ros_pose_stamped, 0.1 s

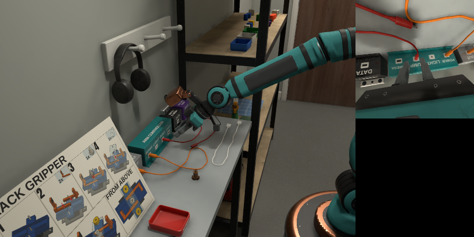R 722 226 68, 66 29 -69, -40 92 0, 28. Camera 157 1160 682, 46 -76 -45, -86 -50 -3
pose: {position: {x: 0.7223, y: 0.2261, z: 0.0679}, orientation: {x: -0.187, y: 0.900, z: 0.080, w: 0.384}}
gripper: {position: 0.0284}

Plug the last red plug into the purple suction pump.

pose: {position: {x: 0.7096, y: 0.2168, z: 0.0700}, orientation: {x: -0.256, y: 0.884, z: 0.109, w: 0.377}}
gripper: {position: 0.0249}
